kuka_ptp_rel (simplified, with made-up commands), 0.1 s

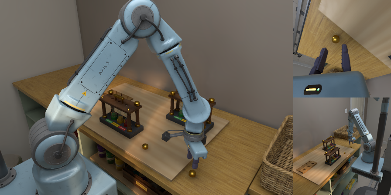R joints 19 36 -19 121 17 32 -27, 418 -237 72, -1 1 -100, 63 78 1, 38. Torso joints 571. Base. Camera -135 -514 614, 67 59 -45, 65 -76 -1

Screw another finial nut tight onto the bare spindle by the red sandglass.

PTP_REL {A1 0.94, A2 0.50, A3 0.95, A4 -0.14, A5 -0.43, A6 -0.53, A7 -1.80}
